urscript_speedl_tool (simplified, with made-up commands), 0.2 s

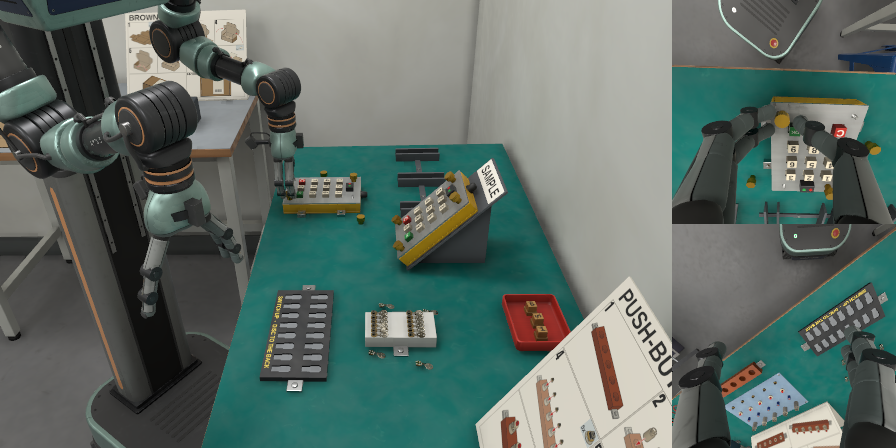R -219 477 628, 0 100 0, 61 0 80, 126, tips 0 -75 146, 12 74 147, -12 74 147. L -133 622 1137, 0 100 0, 7 0 100, 19, tips 0 19 145, 12 -17 146, -12 -17 146. Base. Camera 679, -2 54 84, 100 4 0

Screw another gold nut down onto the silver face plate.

right: speedl(in_tool([0.000, 0.000, 0.000, 0.00, 0.00, 0.00]), a=5)
right: rq_move(0)
right: set_thumb([0.000, 0.000, 0.000])
right: set_index([0.000, 0.000, 0.000])
right: set_middle([0.000, 0.000, 0.000])
left: speedl(in_tool([0.005, 0.001, 0.000, 0.01, 0.01, -2.09]), a=5)
left: rq_move(217)
left: set_thumb([0.000, 0.000, 0.000])
left: set_index([0.000, -0.006, 0.001])
left: set_middle([0.000, 0.000, 0.000])
set_base([0.000, 0.000, 0.00])
